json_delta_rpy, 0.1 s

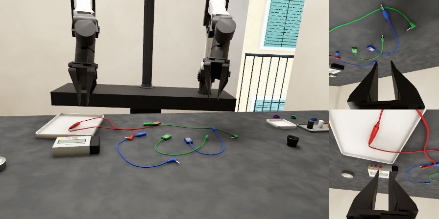R 528 -184 916, 54 5 -84, -14 99 -3, 20. L 511 224 944, 57 -20 -80, 33 94 0, 25. Camera 1258 18 1109, -96 6 -28, 5 100 5

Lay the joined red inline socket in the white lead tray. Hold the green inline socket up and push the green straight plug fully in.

{"right": {"position": {"x": 0.8, "y": 15.2, "z": -0.4}, "rotation": {"roll": -0.7, "pitch": 1.5, "yaw": 6.8}}, "left": {"position": {"x": 13.1, "y": -4.6, "z": -13.4}, "rotation": {"roll": -0.1, "pitch": -0.4, "yaw": -1.1}}}
